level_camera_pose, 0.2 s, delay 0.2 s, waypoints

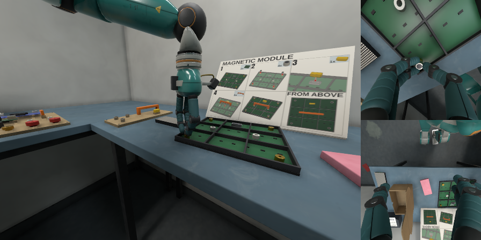R 232 -142 -9, 0 100 0, -84 0 54, 126, tips 0 -75 146, 12 74 147, -12 74 147. L 19 109 303, 0 100 0, 29 0 -96, 4, tips 0 11 144, 12 -10 146, -12 -9 146. Base. Head 33 16. Camera 942, 0 27 96, 100 0 0
R558464248500600500416500554126t500500500i500500500m500500500 L505527326500600500529500404004t500500500i500500500m500500500 B500500500 E500500

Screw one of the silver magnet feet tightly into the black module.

L505528326500600500478500402000t500491496i500509496m500506498 E499500
